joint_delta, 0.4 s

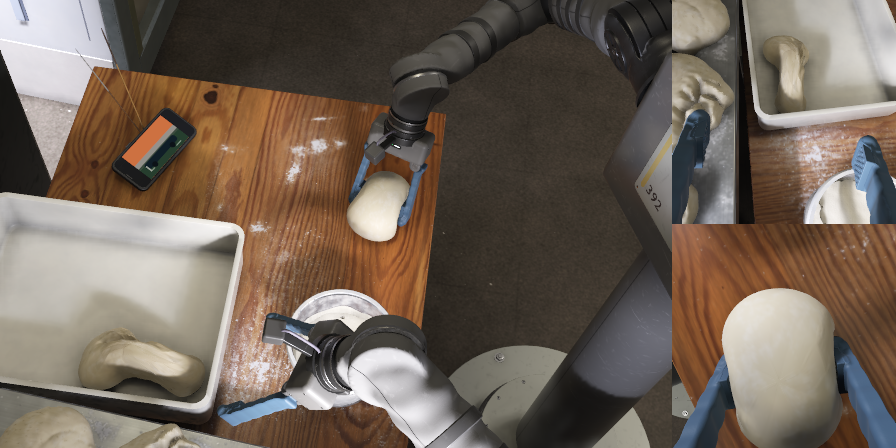R joints -20 53 3 130 -151 93 -44, 357 -326 22, 25 26 -93, 72 -70 0, 75. L joints 77 27 -77 96 -140 73 9, 655 -16 232, 50 -42 -76, -65 -76 -1, 124. Camera 743 411 1328, -20 -47 -86, -95 30 5

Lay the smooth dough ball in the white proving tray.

R501500498499498499500494 L522546511549547525463500
